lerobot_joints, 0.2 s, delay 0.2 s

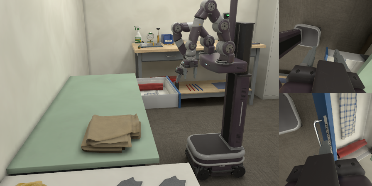R joints 1 40 39 129 0 -50 -90, 313 -191 138, 37 0 -93, 93 -1 37, 0. L joints 7 18 9 136 0 18 82, 319 220 289, -2 0 -100, 100 -1 -2, 60. Torso joints 712. Base. Camera 816 1897 759, -7 -94 -32, -100 9 -2
{"right_j1.pos": 0.9, "right_j2.pos": 40.2, "right_j3.pos": 39.2, "right_j4.pos": 128.6, "right_j5.pos": -0.4, "right_j6.pos": -50.0, "right_j7.pos": -90.2, "right_grip.pos": 0, "left_j1.pos": 7.0, "left_j2.pos": 17.7, "left_j3.pos": 9.2, "left_j4.pos": 136.1, "left_j5.pos": 0.5, "left_j6.pos": 17.8, "left_j7.pos": 82.2, "left_grip.pos": 64, "t1.pos": 711.9, "forward.pos": 0.0, "left.pos": 0.0, "turn_left.pos": 0.0}

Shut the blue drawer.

{"right_j1.pos": 0.5, "right_j2.pos": 46.5, "right_j3.pos": 43.6, "right_j4.pos": 122.6, "right_j5.pos": 0.1, "right_j6.pos": -58.8, "right_j7.pos": -90.3, "right_grip.pos": 0, "left_j1.pos": 7.0, "left_j2.pos": 17.7, "left_j3.pos": 9.2, "left_j4.pos": 136.1, "left_j5.pos": 0.5, "left_j6.pos": 17.8, "left_j7.pos": 82.2, "left_grip.pos": 64, "t1.pos": 712.0, "forward.pos": 0.2, "left.pos": -0.3, "turn_left.pos": 0.0}
